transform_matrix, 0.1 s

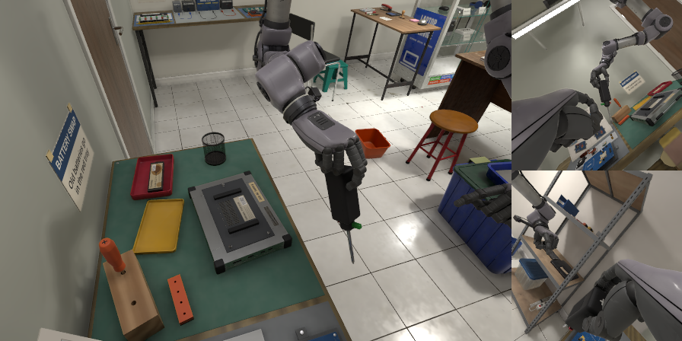R 459 -186 324, 35 21 -91, 76 50 41, 36, tips 15 18 124, 22 68 125, 5 69 125, -12 43 56, -28 40 50. L 508 98 225, 0 -68 -73, 0 73 -68, 0, tips 33 -78 95, 26 -110 121, 5 -40 64, -11 -38 59, -27 -36 55. Base. Camera 827 -394 688, -75 9 -66, 12 99 0
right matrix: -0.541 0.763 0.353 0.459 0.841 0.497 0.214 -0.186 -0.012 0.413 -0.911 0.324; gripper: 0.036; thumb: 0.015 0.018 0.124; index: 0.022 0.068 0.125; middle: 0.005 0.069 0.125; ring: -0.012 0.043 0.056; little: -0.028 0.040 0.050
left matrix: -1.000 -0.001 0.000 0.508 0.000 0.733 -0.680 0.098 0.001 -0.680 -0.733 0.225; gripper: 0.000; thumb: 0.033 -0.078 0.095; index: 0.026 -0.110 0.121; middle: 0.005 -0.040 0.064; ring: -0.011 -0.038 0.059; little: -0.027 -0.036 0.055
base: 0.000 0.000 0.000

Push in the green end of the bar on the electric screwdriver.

right matrix: -0.673 0.659 0.337 0.455 0.740 0.601 0.301 -0.149 -0.004 0.452 -0.892 0.325; gripper: 0.021; thumb: 0.020 0.061 0.108; index: 0.020 0.047 0.118; middle: 0.005 0.047 0.115; little: -0.027 0.040 0.051
left matrix: -1.000 -0.001 0.000 0.508 0.000 0.733 -0.681 0.079 0.001 -0.681 -0.733 0.226; thumb: 0.033 -0.078 0.094; index: 0.027 -0.111 0.121; ring: -0.011 -0.037 0.059
